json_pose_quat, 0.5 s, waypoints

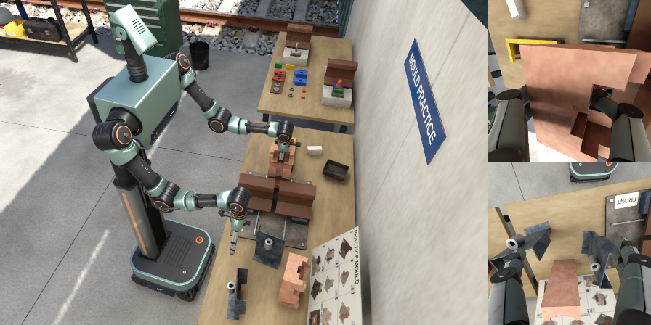R 525 -225 287, 0 0 -100, 0 100 0, 126, tips 0 -75 146, 12 74 147, -12 74 147. L 577 335 234, -4 31 -95, 10 -94 -31, 43, tips 0 29 144, 12 -31 147, -12 -31 147. Base. Camera 736 -901 1469, -19 66 -73, 95 31 2
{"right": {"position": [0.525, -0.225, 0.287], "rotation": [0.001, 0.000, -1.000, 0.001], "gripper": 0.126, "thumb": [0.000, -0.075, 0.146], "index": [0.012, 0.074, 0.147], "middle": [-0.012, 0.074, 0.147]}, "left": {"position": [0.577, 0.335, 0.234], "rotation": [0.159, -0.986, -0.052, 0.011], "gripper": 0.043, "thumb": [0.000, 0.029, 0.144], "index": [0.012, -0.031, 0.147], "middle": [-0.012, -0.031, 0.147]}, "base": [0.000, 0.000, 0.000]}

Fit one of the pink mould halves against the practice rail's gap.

{"right": {"position": [0.524, -0.226, 0.287], "rotation": [-0.001, 0.000, -1.000, 0.000]}, "left": {"position": [0.582, 0.320, 0.231], "rotation": [0.158, -0.986, -0.053, 0.006], "gripper": 0.027, "thumb": [0.000, -0.007, 0.128], "index": [0.012, 0.000, 0.136], "middle": [-0.012, 0.000, 0.136]}}
